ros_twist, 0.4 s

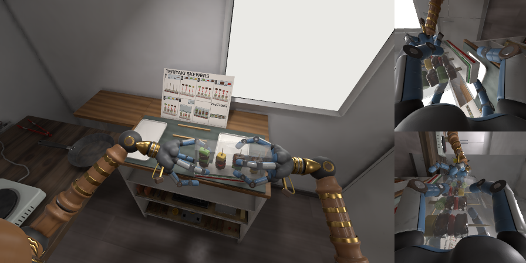R 521 -92 226, 1 100 0, 70 -1 71, 75, tips 0 -49 178, 45 -2 177, -3 46 177, -48 0 178. L 521 44 158, 0 -92 -40, -70 28 -65, 111, tips 0 65 179, 65 1 178, 0 -65 179, -65 0 179. Base. Head 7 45. Camera 117 10 756, 70 9 -70, 12 -99 0

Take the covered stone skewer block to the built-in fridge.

right_twist: {linear: {x: -0.003, y: -0.005, z: 0.000}, angular: {x: 0.00, y: 0.00, z: 0.01}}
right_gripper: {position: 0.061}
right_thumb: {thumb_x: 0.000, thumb_y: 0.000, thumb_z: 0.000}
right_index: {index_x: 0.000, index_y: 0.003, index_z: 0.000}
right_middle: {middle_x: 0.003, middle_y: 0.000, middle_z: -0.001}
right_ring: {ring_x: 0.000, ring_y: 0.000, ring_z: 0.000}
left_twist: {linear: {x: -0.003, y: -0.025, z: -0.008}, angular: {x: 0.00, y: 0.00, z: 0.00}}
left_gripper: {position: 0.111}
left_thumb: {thumb_x: 0.000, thumb_y: 0.000, thumb_z: 0.000}
left_index: {index_x: 0.000, index_y: 0.000, index_z: 0.000}
left_middle: {middle_x: 0.000, middle_y: 0.000, middle_z: 0.000}
left_ring: {ring_x: 0.000, ring_y: 0.000, ring_z: 0.000}
cmd_vel: {linear: {x: 0.000, y: 0.000}, angular: {z: 0.000}}
head: {pan: 0.00, tilt: 0.00}
